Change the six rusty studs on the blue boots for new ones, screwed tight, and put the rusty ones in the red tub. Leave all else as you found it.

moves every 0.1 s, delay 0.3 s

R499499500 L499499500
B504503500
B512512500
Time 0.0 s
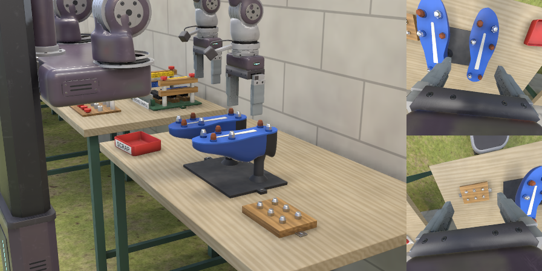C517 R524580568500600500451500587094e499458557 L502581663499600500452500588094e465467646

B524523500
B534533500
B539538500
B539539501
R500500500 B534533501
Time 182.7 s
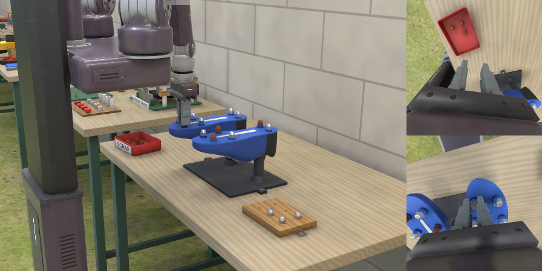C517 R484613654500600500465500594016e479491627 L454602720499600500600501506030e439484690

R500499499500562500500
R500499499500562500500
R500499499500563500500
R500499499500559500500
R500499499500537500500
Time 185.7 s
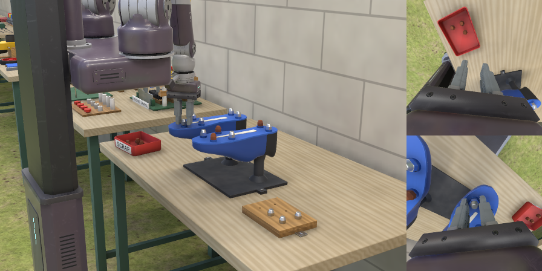C517 R484613654500600500401500517025e479491628 L454602720499600500600501506030e439484690

R500500498501439500500
R500499499500439500500
R499499499500440499500
R499499499501439500500
R500499498501439500500
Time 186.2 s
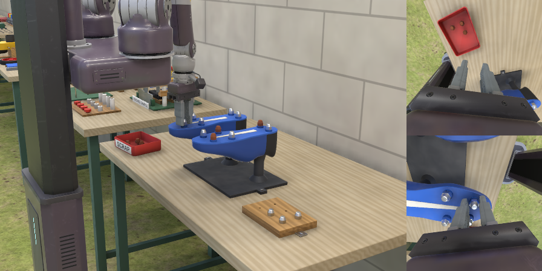C517 R484613653500600500440500420025e479491628 L454602720499600500600501506030e439484690

R500499499500439500500
R500500499500443500475
R500500499500464500500
R500499498501486500500
hold
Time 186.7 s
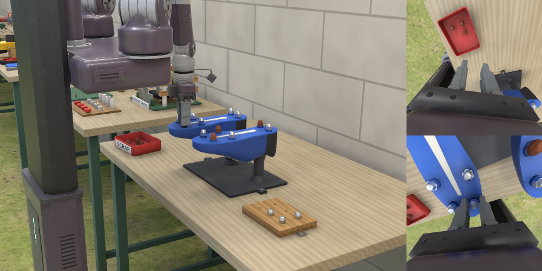C517 R484613654500600500543500410025e479491628 L454602720499600500600501506030e439484690

R500499499500504500500
R500499499500524500500
R500499499500547500500
R500499499500559500500e499501497 Le500500501
R500499499500561500500
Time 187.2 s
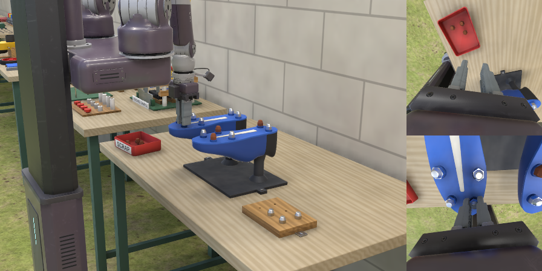C517 R484613654500600500557500418016e479491628 L454602720499600500600501506030e439484690

R500499499500561500500
R500499499500561500500
R500499499500561500500
R500499499499561500500
R500499499499561500500
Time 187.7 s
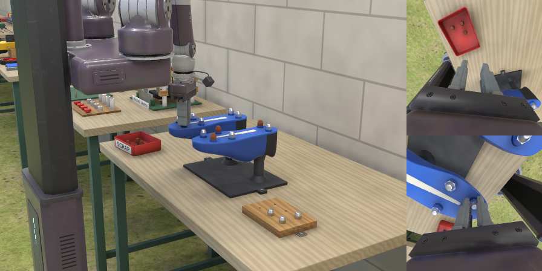C517 R484613654500600500458500409016e479491627 L454602720499600500600501506030e439484690

R500499499500561500500
R500499499500560500500
R500499499500561500500
R500499499500561500500
R500499499500561500500
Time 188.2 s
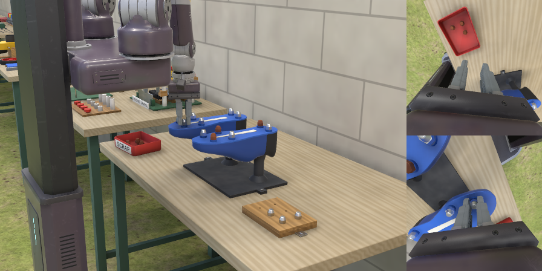C517 R484613654500600500400500496016e479491628 L454602720499600500600501506030e439484690

R500499499500561500500
R500499499500561500500
R500499499500561500500
R500499499500561500500
R500499499500561500500
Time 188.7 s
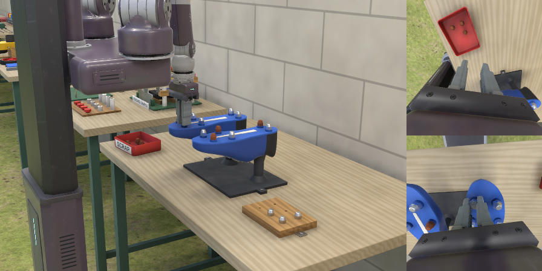C517 R484613654500600500450500587016e479491628 L454602720499600500600501506030e439484690

R500499499500561500500
R500499499500561500500
R500499499500561500500
R500499499500561500500
R500499499500557500500
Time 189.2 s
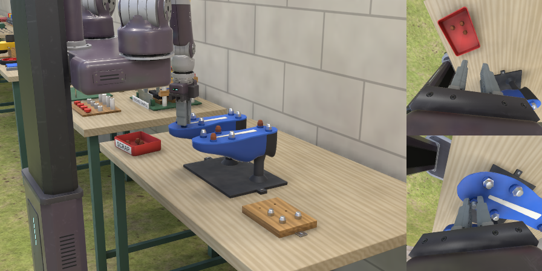C517 R484613654500600500554500584016e479491629 L454602720499600500600501506030e439484690

R500498499500537500500
R500498499500514500500
hold
hold
R500498499500500500510
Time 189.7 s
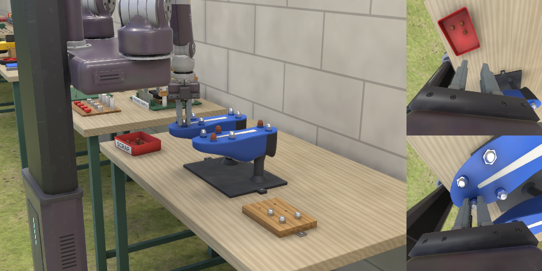C517 R484614654500600500599500512016e479490629 L454602720499600500600501506030e439484690

R500498499500500500509
hold
R499500498
R499500498500496500500
R499500498500476500500
R500499498500454500500
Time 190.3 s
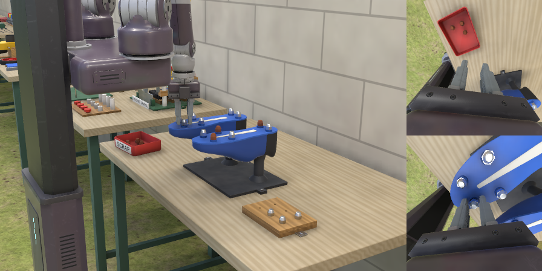C517 R484613654500600500599500512025e479490629 L454602720499600500600501506030e439484690

R500499499500442500500
R500499499501440500500
R499500498500439500500
R500499498500439500500
R500499499500439500500
